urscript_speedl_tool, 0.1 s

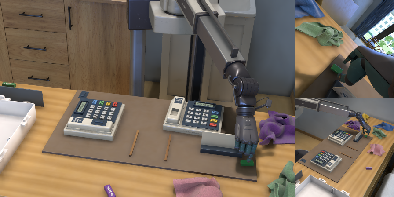R 374 968 1160, 0 100 0, 0 0 -100, 18, tips 15 22 122, 15 73 123, 6 37 87, -9 31 78, -18 32 70. Base. Camera 1025, 2 54 84, 100 -3 0

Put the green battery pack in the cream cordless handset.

speedl(in_tool([0.009, -0.009, 0.072, 0.00, 0.00, 0.00]), a=5)
rq_move(207)
set_thumb([0.000, 0.000, 0.000])
set_index([0.000, 0.000, 0.000])
set_middle([0.000, 0.000, 0.000])
set_ring([0.000, 0.000, 0.000])
set_little([0.000, 0.000, 0.000])
set_base([0.000, 0.000, 0.00])
